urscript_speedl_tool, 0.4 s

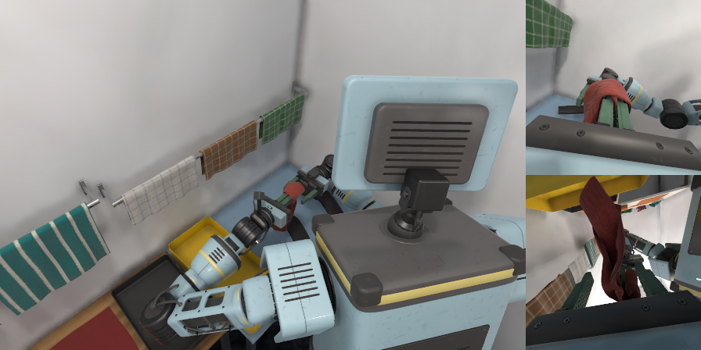R 132 847 775, -70 0 -71, 71 1 -70, 72. L 111 794 725, 67 1 74, 74 -10 -66, 4. Base. Camera 1099, 2 70 72, 100 -2 0

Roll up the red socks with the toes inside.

speedl(in_tool([-0.011, -0.001, 0.111, 0.00, 0.00, 0.00]), a=5) # right
rq_move(89) # right
speedl(in_tool([0.000, 0.000, 0.005, 0.00, 0.02, -0.04]), a=5) # left
rq_move(246) # left
set_base([0.000, 0.000, 0.000])
